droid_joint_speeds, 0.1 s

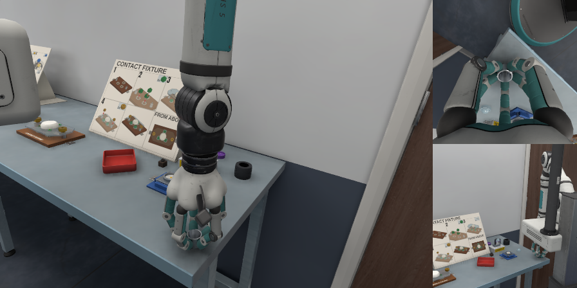R joints 12 49 131 -2 -1 -101, 381 -69 20, 0 0 -100, 0 100 0, 26, tips 0 -21 146, 20 -6 146, 12 17 146, -12 17 146, -20 -6 146. Torso joints 810. Base. Camera 119 -357 370, 67 64 -38, 71 -69 8

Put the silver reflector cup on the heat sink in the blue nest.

[0.00, -0.01, 0.02, 0.04, -0.01, -0.04, 0.94, 0.000, 0.000, 0.000, 0.000, 0.000, 0.000, 0.000, 0.000, 0.000, 0.000, 0.000, 0.000, 0.000, 0.000, 0.000, 0.000, 0.000, 0.000, 0.00]
